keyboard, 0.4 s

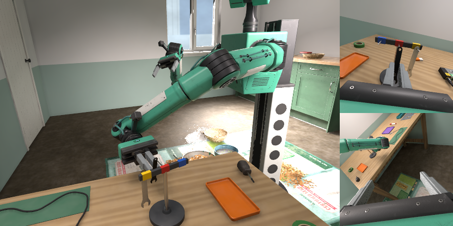R -38 157 1113, -32 50 -80, -83 27 49, 110. L -57 326 493, 51 15 -85, -86 0 -51, 11. Camera 430, -1 33 95, 100 3 0

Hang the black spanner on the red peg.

L> d1 s2 k2 l1 x11
